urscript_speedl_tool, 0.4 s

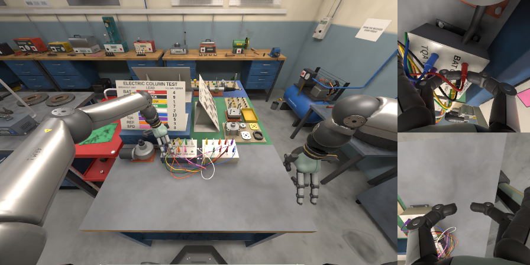R 361 487 259, 0 100 1, 0 1 -100, 22, tips 0 -21 129, 23 102 129, 0 19 131, -23 102 129. L -188 605 538, 25 97 1, -25 6 97, 6, tips 0 13 128, 23 -103 128, 0 -11 130, -23 -104 128. Base. Head 0 44. Camera 684, 0 70 72, 100 0 0

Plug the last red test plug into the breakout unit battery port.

speedl(in_tool([-0.001, 0.001, -0.001, 0.00, 0.00, 0.00]), a=5) # right
rq_move(211) # right
set_thumb([0.000, 0.000, 0.000]) # right
set_index([0.000, 0.000, 0.000]) # right
set_middle([0.000, 0.000, 0.000]) # right
set_ring([0.000, 0.000, 0.000]) # right
speedl(in_tool([0.000, -0.001, -0.002, 0.00, 0.00, 0.00]), a=5) # left
rq_move(255) # left
set_thumb([0.000, 0.040, 0.030]) # left
set_index([0.000, 0.000, 0.000]) # left
set_middle([0.000, -0.037, 0.034]) # left
set_ring([0.000, 0.003, 0.004]) # left
set_base([0.000, 0.000, 0.000])
set_head([0.00, 0.00])
